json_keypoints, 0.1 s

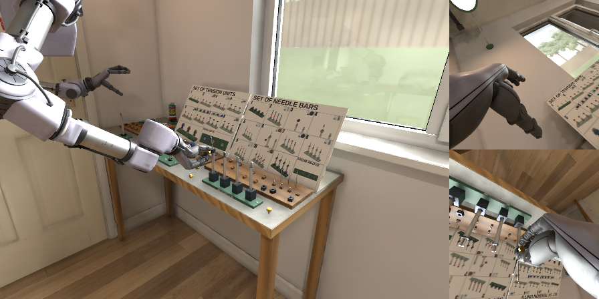R 378 -400 127, 98 20 0, -7 34 -94, 10, tips 15 34 125, 22 60 126, 5 59 125, -11 40 66, -27 38 60. L 289 257 288, 92 -15 -37, -34 20 -92, 96, tips 15 12 123, 26 -105 124, 5 -106 125, -16 -106 122, -40 -102 103. Base. Camera -10 -1086 434, 52 78 -35, 84 -55 1
{"right": {"points": [260.0, -424.0, 126.5, 378.7, -405.5, 140.9, 376.6, -395.3, 112.3], "thumb": [15.1, 34.3, 124.6], "index": [21.6, 60.0, 125.7], "middle": [5.0, 59.4, 125.1], "ring": [-11.3, 40.2, 65.7], "little": [-27.0, 37.6, 59.5]}, "left": {"points": [178.8, 274.5, 332.7, 269.2, 268.7, 235.0, 308.5, 245.3, 341.5], "thumb": [15.0, 12.0, 123.1], "index": [25.9, -105.5, 124.4], "middle": [5.0, -106.2, 125.3], "ring": [-16.1, -106.3, 121.7], "little": [-39.7, -102.0, 103.2]}, "base": [0.0, 0.0, 0.000]}

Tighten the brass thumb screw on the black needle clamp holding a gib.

{"right": {"points": [259.9, -424.0, 126.6, 378.2, -403.9, 136.0, 376.8, -396.8, 117.4], "thumb": [15.5, 39.4, 123.1], "index": [21.6, 56.6, 124.2], "middle": [5.0, 58.8, 124.4], "ring": [-11.3, 40.2, 63.2], "little": [-27.0, 37.7, 57.6]}, "left": {"points": [178.9, 274.5, 332.9, 269.1, 268.7, 235.0, 308.6, 245.3, 341.5], "thumb": [15.0, 11.9, 123.1], "index": [25.9, -105.4, 124.4]}, "base": [-0.1, -0.2, 0.000]}
